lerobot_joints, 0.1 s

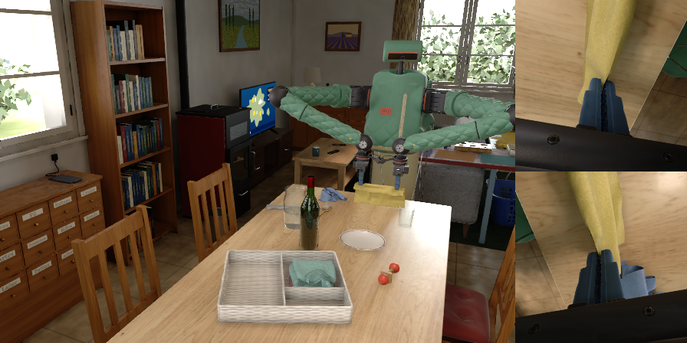R joints 98 37 -120 130 77 -67 2, 532 -83 99, 0 0 -100, 100 5 0, 3. L joints 94 40 -117 132 75 -70 6, 523 95 99, 0 0 -100, -100 -4 0, 3. Torso joints 697. Base. Camera 2655 321 811, -87 -40 -30, -42 91 0
{"right_j1.pos": 97.6, "right_j2.pos": 36.7, "right_j3.pos": -120.3, "right_j4.pos": 130.3, "right_j5.pos": 76.8, "right_j6.pos": -66.7, "right_j7.pos": 2.0, "right_grip.pos": 3, "left_j1.pos": 93.8, "left_j2.pos": 39.9, "left_j3.pos": -116.6, "left_j4.pos": 131.7, "left_j5.pos": 75.0, "left_j6.pos": -70.0, "left_j7.pos": 6.3, "left_grip.pos": 3, "t1.pos": 697.5, "forward.pos": 0.0, "left.pos": 0.0, "turn_left.pos": 0.0}

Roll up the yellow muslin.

{"right_j1.pos": 101.5, "right_j2.pos": 38.6, "right_j3.pos": -119.1, "right_j4.pos": 130.2, "right_j5.pos": 81.9, "right_j6.pos": -67.6, "right_j7.pos": -2.4, "right_grip.pos": 5, "left_j1.pos": 97.0, "left_j2.pos": 39.1, "left_j3.pos": -114.3, "left_j4.pos": 131.0, "left_j5.pos": 80.3, "left_j6.pos": -71.3, "left_j7.pos": 5.3, "left_grip.pos": 0, "t1.pos": 695.2, "forward.pos": 0.0, "left.pos": -0.1, "turn_left.pos": 0.0}
